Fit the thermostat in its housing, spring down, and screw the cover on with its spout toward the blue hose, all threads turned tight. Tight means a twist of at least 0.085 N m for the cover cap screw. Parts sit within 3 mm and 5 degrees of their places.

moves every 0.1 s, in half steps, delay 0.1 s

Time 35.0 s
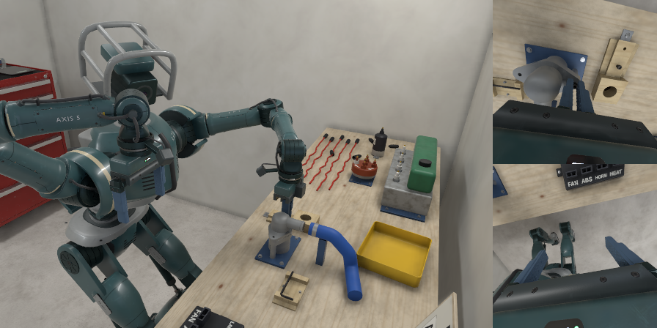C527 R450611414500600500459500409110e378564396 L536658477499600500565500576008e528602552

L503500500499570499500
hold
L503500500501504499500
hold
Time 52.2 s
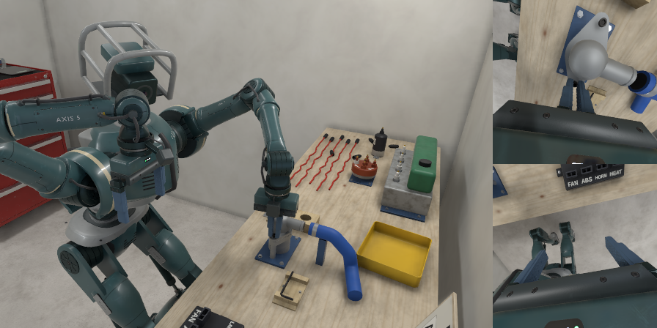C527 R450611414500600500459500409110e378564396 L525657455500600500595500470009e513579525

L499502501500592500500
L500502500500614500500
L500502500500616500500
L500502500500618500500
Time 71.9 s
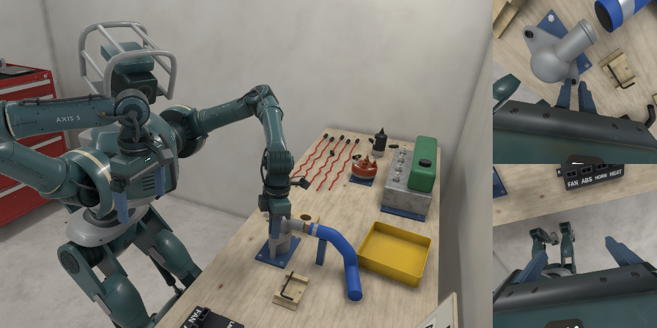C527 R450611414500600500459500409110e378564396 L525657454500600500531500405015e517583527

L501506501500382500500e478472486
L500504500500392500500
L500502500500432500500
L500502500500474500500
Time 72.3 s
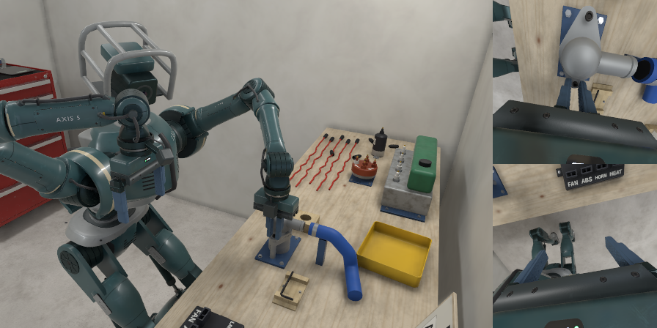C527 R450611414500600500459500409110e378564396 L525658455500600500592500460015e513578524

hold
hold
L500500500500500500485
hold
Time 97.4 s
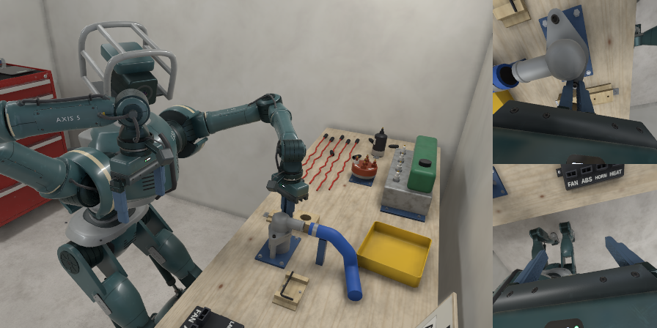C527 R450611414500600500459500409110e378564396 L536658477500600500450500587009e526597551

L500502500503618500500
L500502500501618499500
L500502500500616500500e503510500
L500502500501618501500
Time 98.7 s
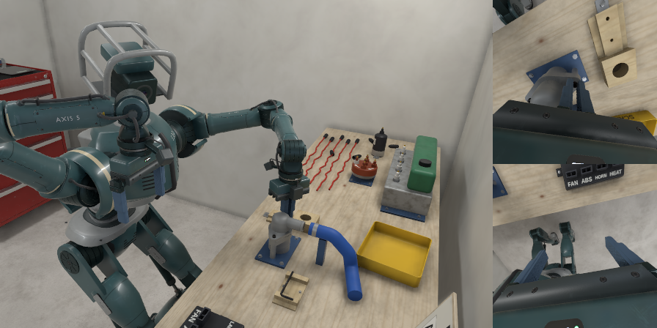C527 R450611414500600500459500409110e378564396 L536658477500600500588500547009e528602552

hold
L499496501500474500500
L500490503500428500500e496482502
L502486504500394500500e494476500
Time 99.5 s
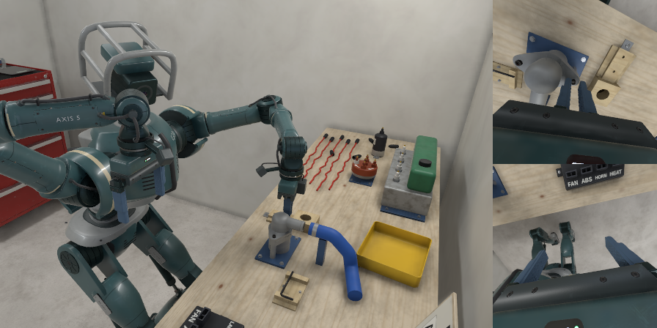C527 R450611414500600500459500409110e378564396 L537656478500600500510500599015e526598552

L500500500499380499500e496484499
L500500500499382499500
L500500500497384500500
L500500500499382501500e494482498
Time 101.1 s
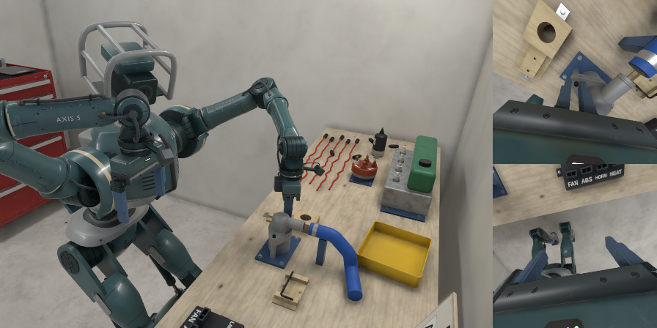C527 R450611414500600500459500409110e378564396 L537656478500600500510500401015e521582549

L500508497500382500500
L497506497499384499500e494488492
L499506499499382499500
L500504500499408501500
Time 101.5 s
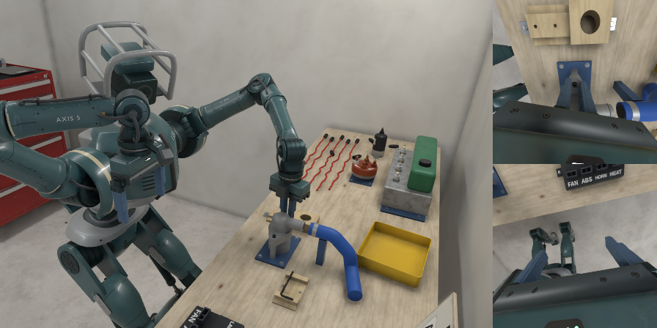C527 R450611414500600500459500409110e378564396 L536658477500600500582500443015e519579546

L500502500500454500500
L500500500500488500500
hold
hold
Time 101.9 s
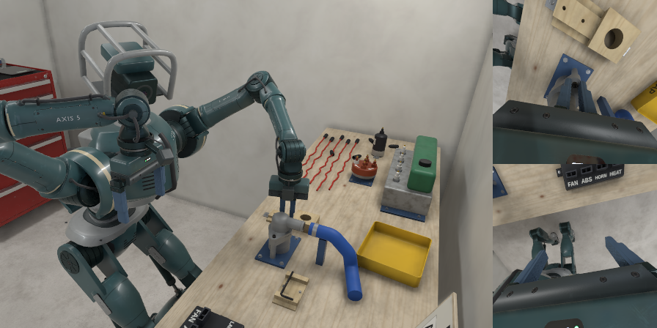C527 R450611414500600500459500409110e378564396 L536658477500600500598500482015e518577545

hold
L500500500500500500485
hold
hold
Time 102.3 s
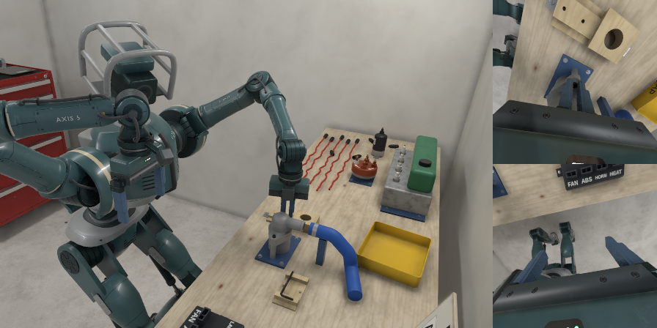C527 R450611414500600500459500409110e378564396 L536658477500600500598500482009e518577545

hold
L500500500500508500500
L500500500500548500500
L500500500500592500500
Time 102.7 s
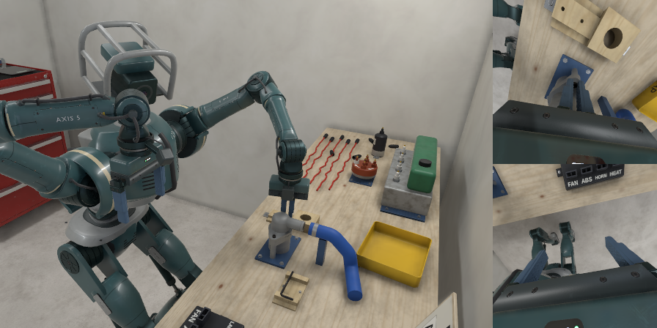C527 R450611414500600500459500409110e378564396 L536658477500600500595500468008e518578546

L500500500500614500500
L500500500501618499500
L500500500501618499500
L500500500500618500500
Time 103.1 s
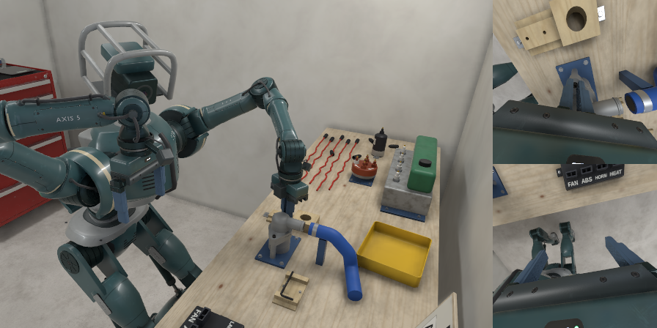C527 R450611414500600500459500409110e378564396 L536658477500600500548500412008e521583548

L500500500501618501500
L500500500503618500500
L500500500500618500500e506516505
L500500500500620500500
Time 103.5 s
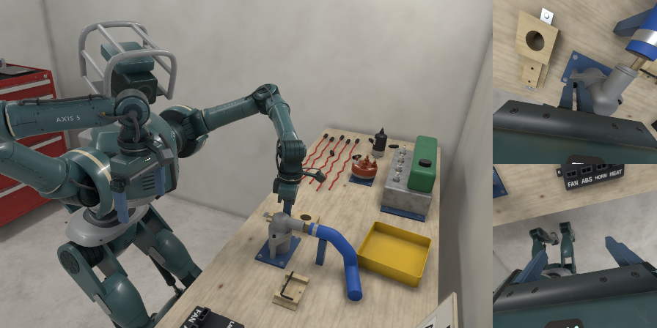C527 R450611414500600500459500409110e378564396 L536658477500600500455500411008e524589550

L500500500500620500500
L500500500500618500500
L500500500500618500500
L500500500501618499500
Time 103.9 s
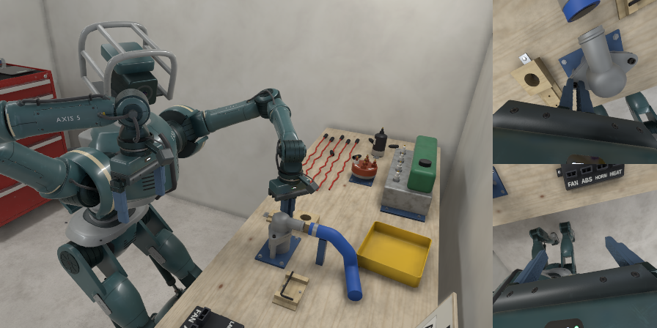C527 R450611414500600500459500409110e378564396 L536658477500600500405500467008e525592551

L501500501501616499500e504512501
L501500501500618500500
L501500501500618500500
L501500501501618499500
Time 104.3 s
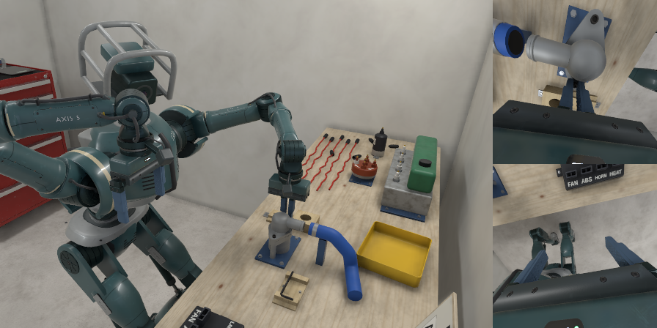C527 R450611414500600500459500409110e378564396 L536658477500600500420500560008e526597552

L501500501501616499500e503510500
L501500501503618500500
L501500501503620500500
L501500501501618499500
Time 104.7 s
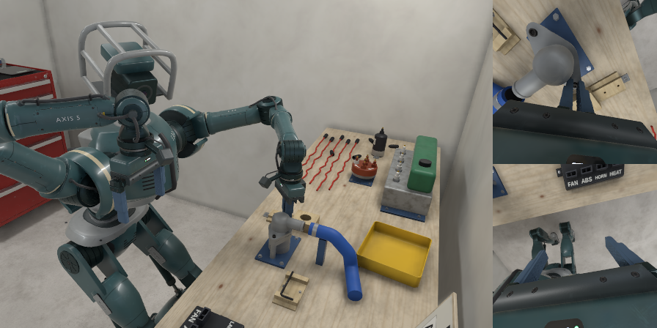C527 R450611414500600500459500409110e378564396 L536659477500600500483500599008e527599552

L501500501500618500500
L501500501500618500500e501506501
L501500501501618499500
L501500501501610499500
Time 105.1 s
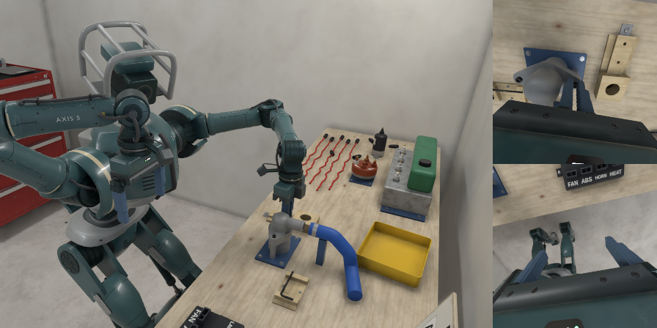C527 R450611414500600500459500409110e378564396 L536659477500600500564501577008e527602552

L501500501501570499500
hold
hold
hold
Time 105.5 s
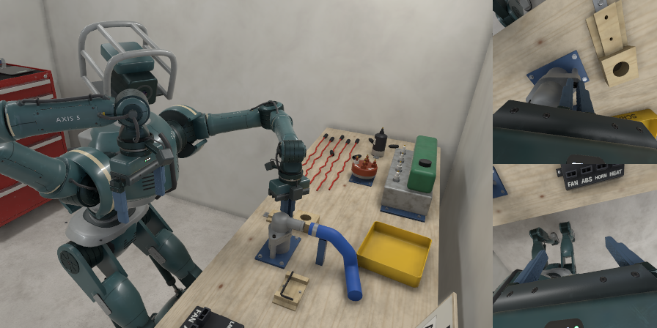C527 R450611414500600500459500409110e378564396 L536659477500600500590500544008e528603552

L501500501501500499510
L501500501501500499506
hold
hold
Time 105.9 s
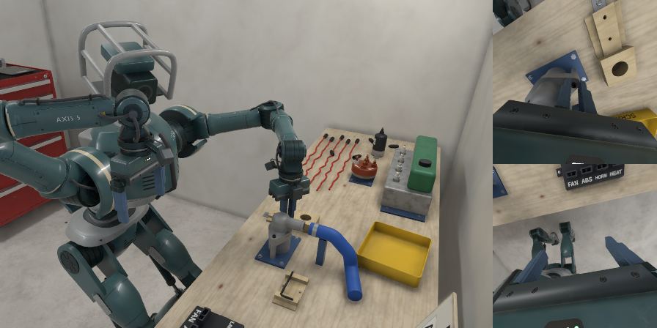C527 R450611414500600500459500409110e378564396 L536658477500600500590500544014e528603552

L500496500500474500500
L500490503499428501500
L502488504499394501500e496482504
L502490504500382500500e495478503
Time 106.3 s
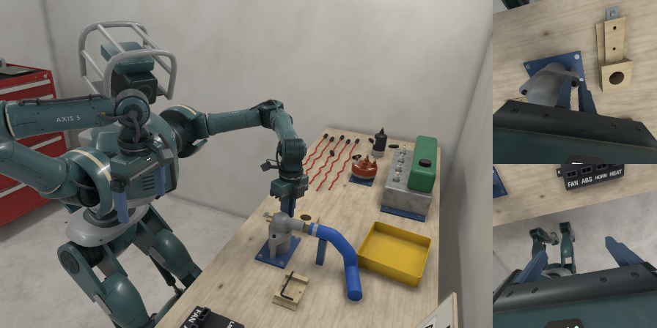C527 R450611414500600500459500409110e378564396 L536657478500600500562500578015e527601552

L503492503500382500500e496482499
L500498500500380500500e496486502
L500500500500382500500
L499500499500382500500
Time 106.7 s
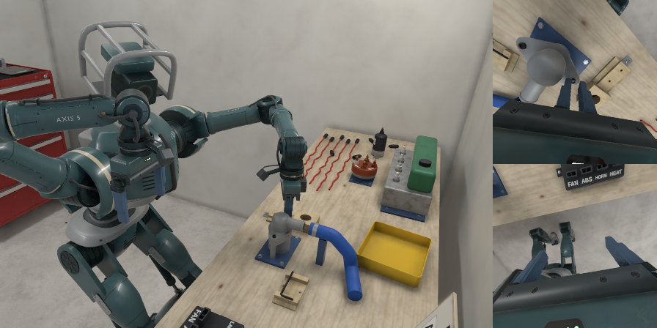C527 R450611414500600500459500409110e378564396 L537656478500600500491500600014e527598552

L500500500499384499500e496484499
L500500500499382499500
L500500500497382500500
L500500500499380501500e494482498
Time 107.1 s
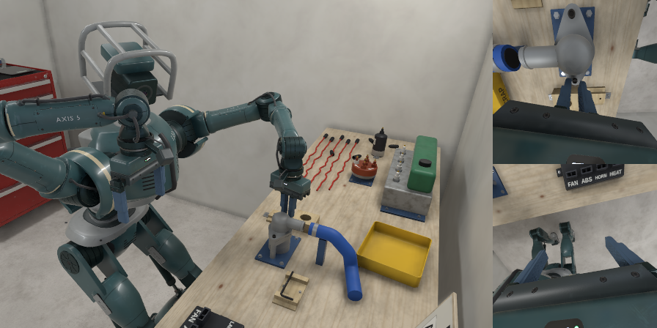C527 R450611414500600500459500409110e378564396 L537656478500600500413500549014e526595552

L500500500500380500500
L500500500500382500500
L500500500499384499500
L500500500499382499500e493478496
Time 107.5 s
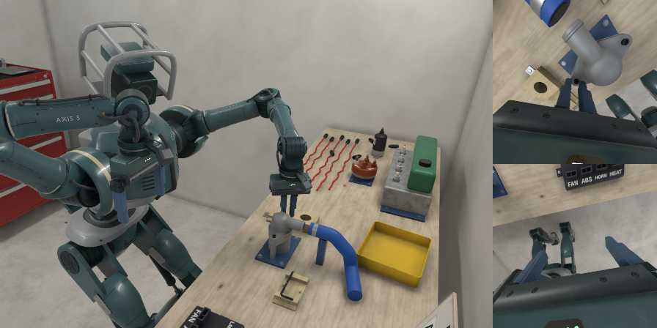C527 R450611414500600500459500409110e378564396 L537656478500600500403500474014e525592551

L499500499500382500500
L499498499499382501500
L500500500499382501500
L501500501499382499500e490476494
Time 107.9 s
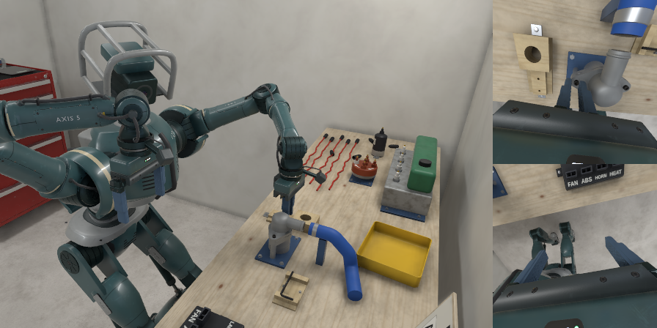C527 R450611414500600500459500409110e378564396 L537656478500600500467500406014e523587550

L500502500500382500500
L498504496500380500500
L498508496500382500500e486476485
L498508496499382499500e485474484
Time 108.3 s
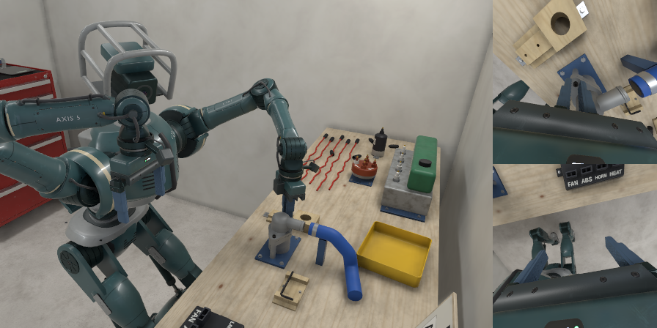C527 R450611414500600500459500409110e378564396 L536657478500600500550500414014e520582548

L497506497499382499500e486476485
L499504499499384501500
L500504500499410501500
L500502500500454500500
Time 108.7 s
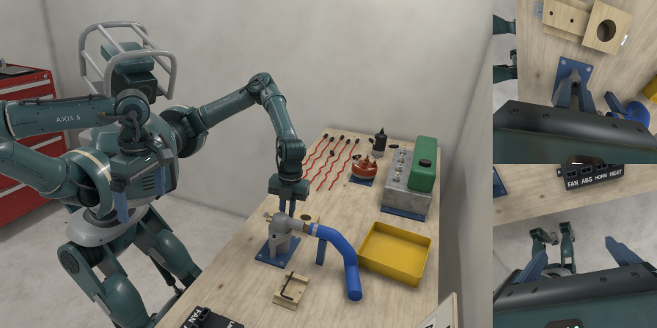C527 R450611414500600500459500409110e378564396 L536658477500600500597500475014e518578545

hold
hold
hold
L500500500500500500486
hold
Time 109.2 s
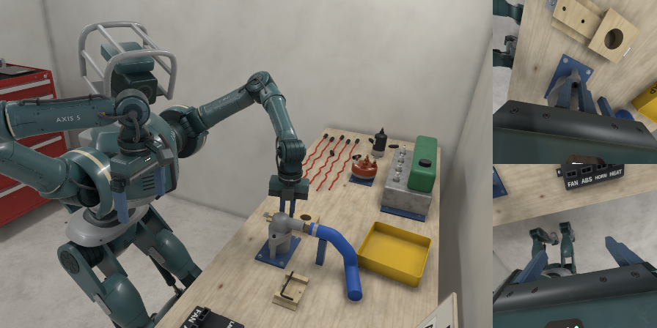C527 R450611414500600500459500409110e378564396 L536659477500600500598500481014e518577545

hold
L500500500
L500500500500526500500
L500500500500572500500
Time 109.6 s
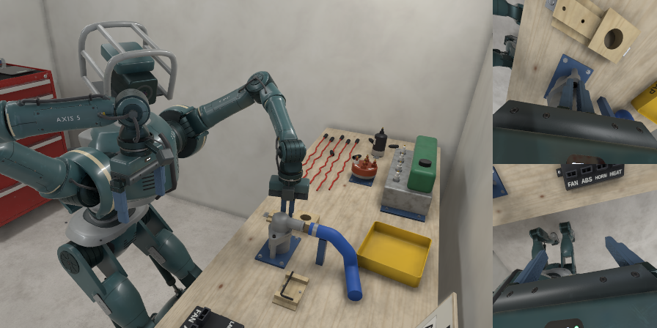C527 R450611414500600500459500409110e378564396 L536659477500600500598500481009e518577545

L500500500500606500500
L500500500500618500500
L500500500501620501500e512522508
L500500500501618501500
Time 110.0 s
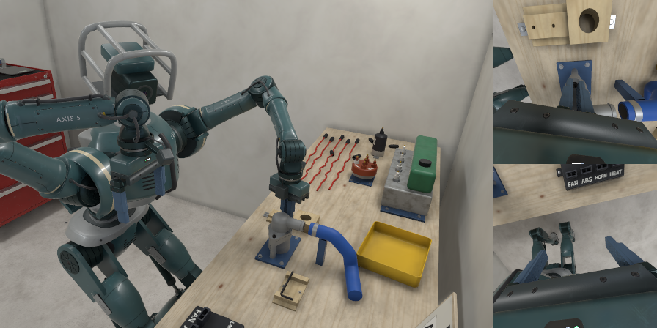C527 R450611414500600500459500409110e378564396 L536659477500600500557500418009e521583548

L500500500501618499500
L500500500500618500500
L500500500500618500500
L500500500500618500500
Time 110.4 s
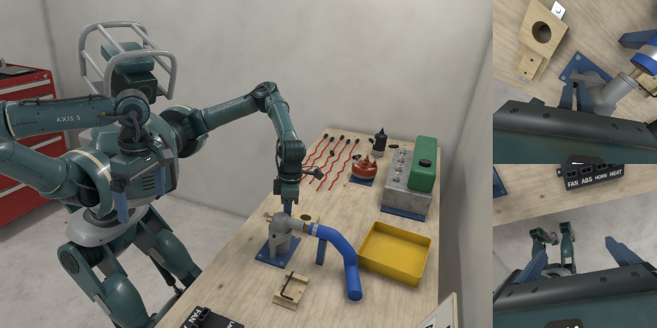C527 R450611414500600500459500409110e378564396 L536659477500600500484500401009e523587549

L500500500500616500500e506516505
L500500500500618500500
L500500500501618499500
L500500500501618499500
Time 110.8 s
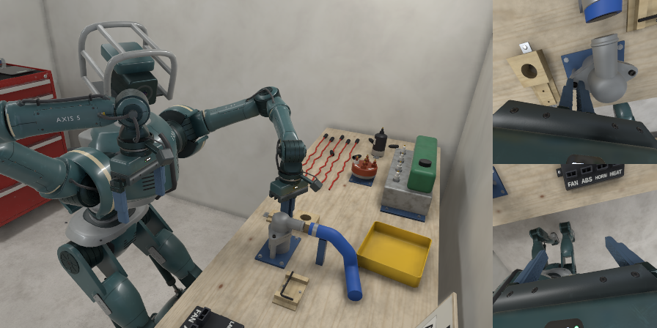C527 R450611414500600500459500409110e378564396 L536659477500600500415500448009e524591550

L500500500501618499500
L500500500500620500500e504512501
L500500500501620501500
L500500500503618500500
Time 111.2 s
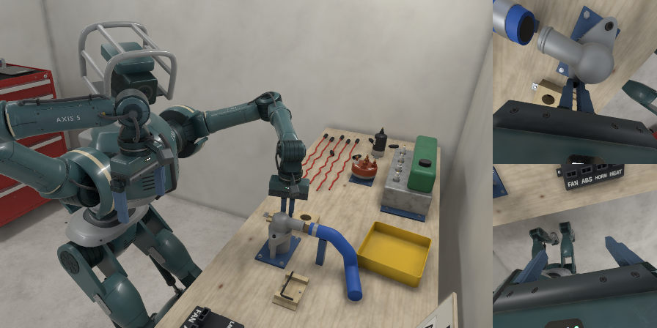C527 R450611414500600500459500409110e378564396 L536659477500600500405500532009e526595551

L500500500500618500500
L500500500500618500500
L501500501500618500500
L501500501500618500500e501508501
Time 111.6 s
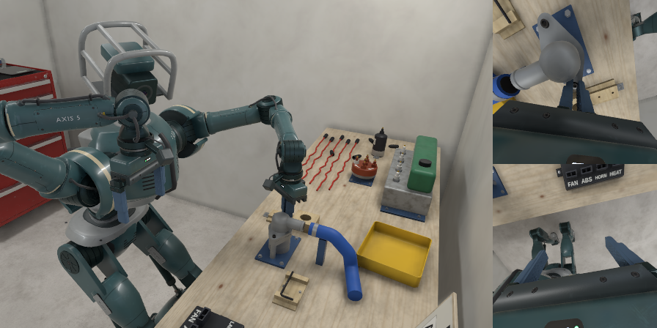C527 R450611414500600500459500409110e378564396 L536659477500600500463500593009e527599552

L501500501501618499500
L501500501501618499500
L501500501503618500500
L501500501503616500500
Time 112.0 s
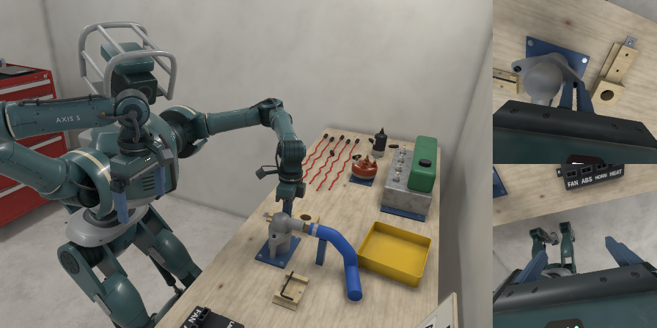C527 R450611414500600500459500409110e378564396 L536659477500600500556500583009e527602552

L501500501501592499500
L501500501500546500500
hold
hold
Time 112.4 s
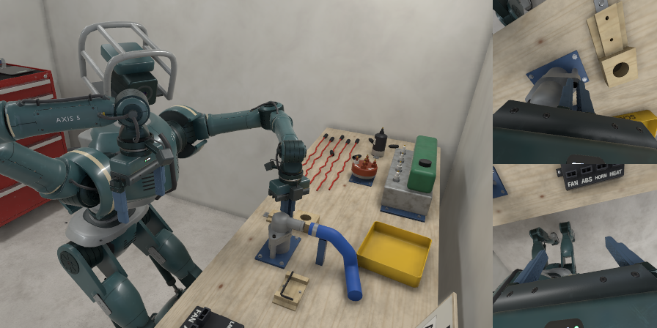C527 R450611414500600500459500409110e378564396 L536659477500600500590500544009e528604552

L501500501501500499510
L501500501501500499506
hold
L499500499
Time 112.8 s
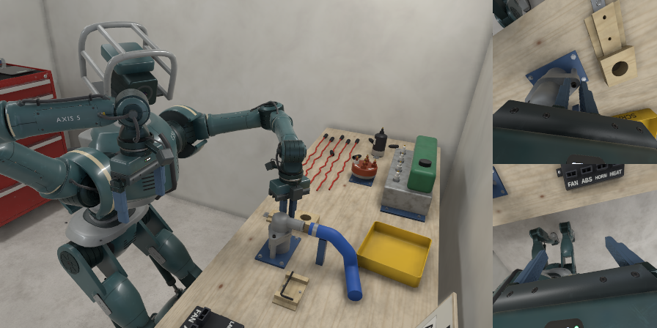C527 R450611414500600500459500409110e378564396 L536659477500600500590500543015e528603552

L499498499500492500500
L500492503499454501500e497486503
L502488504499410501500e496480504
L502488504500388500500e496482504
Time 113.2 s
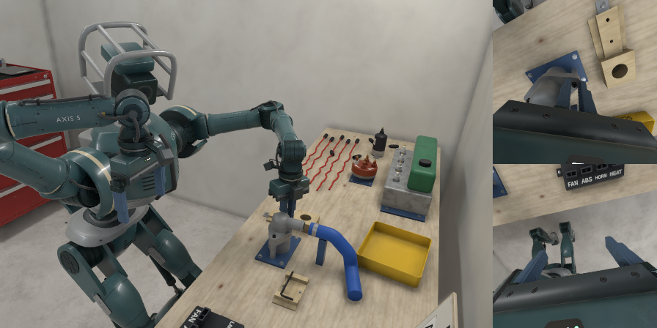C527 R450611414500600500459500409110e378564396 L536657478500600500578500562015e527601552

L501492501500386500500e496484502
L501498501500388500500e496486502
L500500500499386499500
L500500500499384499500
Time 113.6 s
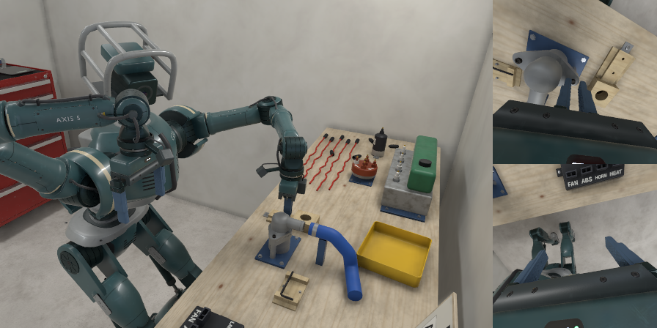C527 R450611414500600500459500409110e378564396 L537656478500600500517500599015e527599552

L500500500500386500500
L500500500499386501500e496482499
L500500500499384501500
L500498500500386500500
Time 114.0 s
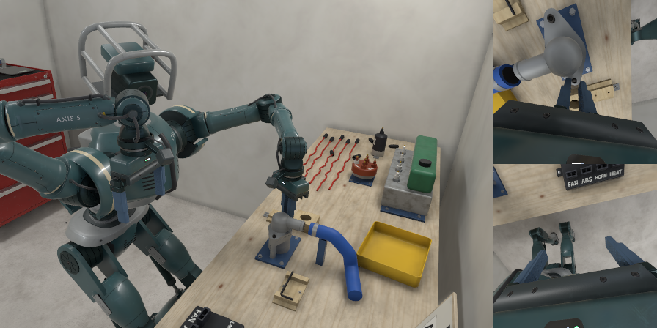C527 R450611414500600500459500409110e378564396 L537656478500600500437500578015e526596552

L500500500500386500500
L500500500499386499500e493480499
L500500500499386499500
L499498499500386500500
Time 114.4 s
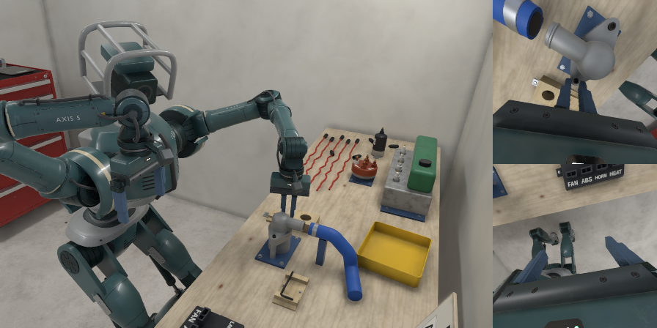C527 R450611414500600500459500409110e378564396 L537656478500600500400500506015e525593552

L500500500499386501500
L500500500500384500500e491478498
L500502500500384500500
L499502499500386500500
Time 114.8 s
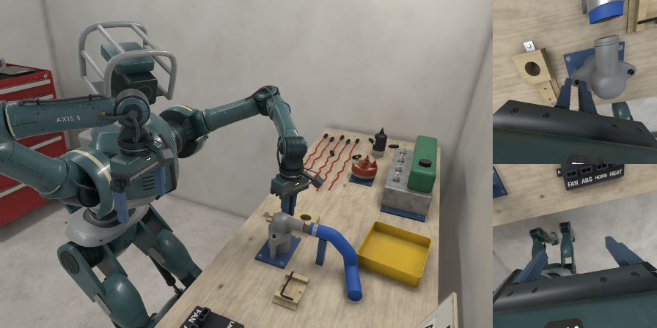C527 R450611414500600500459500409110e378564396 L537656478500600500437500422015e523588550

L498506496499386499500e491480492
L498508496499384499500
L498508496500384500500
L499506499499386501500e489478485
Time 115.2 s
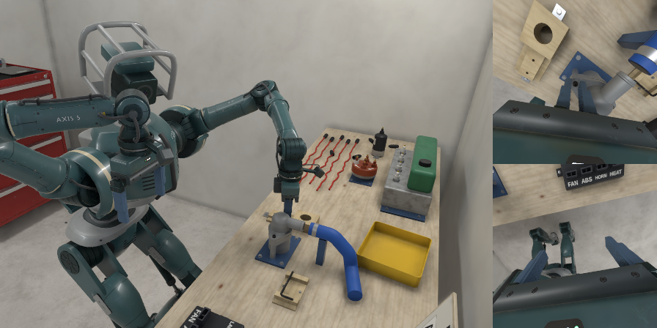C527 R450611414500600500459500409110e378564396 L536657478500600500506500400015e522585549

L499506499499396501500
L500502500500432500500
hold
L500500500500496500500
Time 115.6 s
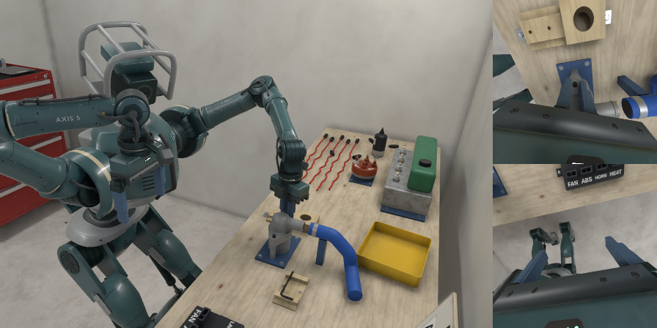C527 R450611414500600500459500409110e378564396 L536659477500600500569500427015e520581547

hold
hold
L500500500500500500485
hold
hold
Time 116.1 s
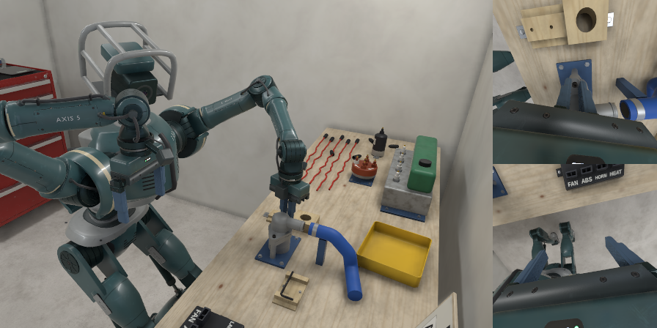C527 R450611414500600500459500409110e378564396 L536659477500600500570500429012e520581547

hold
L500500500500510500500
L500500500500550500500
L500500500500594500500
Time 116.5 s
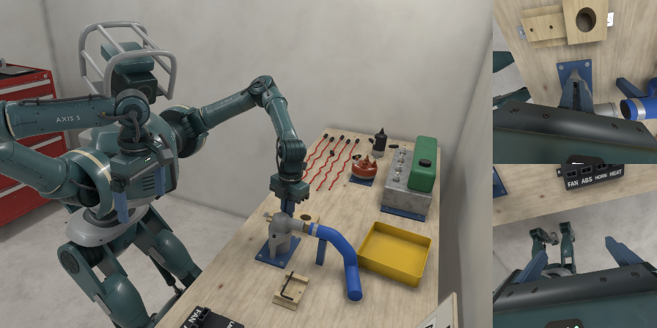C527 R450611414500600500459500409110e378564396 L536659477500600500568500427009e520581547

L500500500500616500500
L500500500501622499500
L500500500501624499500e509520505
L500500500500622500500
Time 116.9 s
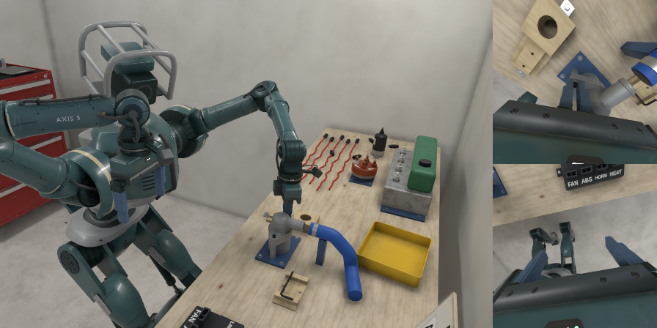C527 R450611414500600500459500409110e378564396 L536659477500600500498500400009e522586549

L500500500501620501500
L500500500501620501500
L500500500500622500500e506516505
L501500501500622500500
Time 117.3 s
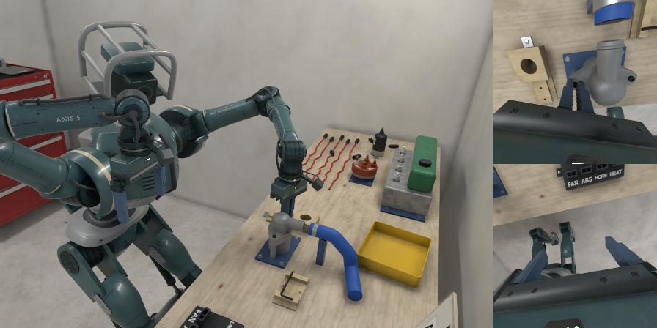C527 R450611414500600500459500409110e378564396 L536659477500600500421500439008e524591550

L501500501500622500500
L501500501500622500500
L500500500501624499500
L500500500501622499500e504514501
